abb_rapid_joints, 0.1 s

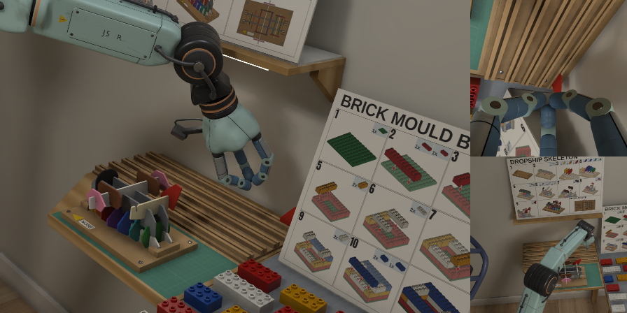R joints 8 22 68 14 50 -40, 693 -49 876, 46 9 -88, 79 42 46, 5, tips 0 -12 144, 8 5 144, -8 4 144. Torso joints 23. Base. Camera 338 -958 1322, 31 87 -39, 95 -29 10
MoveAbsJ [7.9,22.0,68.0,13.6,49.7,-39.7], vmax, fine, tool0;
g_MoveTo 4.7;
Set_thumb [0.0,-11.9,144.4];
Set_index [8.5,4.6,143.5];
Set_middle [-8.4,4.4,143.9];
Set_torso [22.7];
Set_base [0.0,0.0,0.0];

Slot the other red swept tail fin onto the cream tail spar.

MoveAbsJ [7.3,26.2,66.1,15.8,40.0,-40.1], vmax, fine, tool0;
g_MoveTo 15.7;
Set_thumb [0.0,-15.9,146.5];
Set_index [13.8,7.9,146.3];
Set_middle [-13.6,8.2,146.3];
Set_base [-0.1,0.1,0.0];
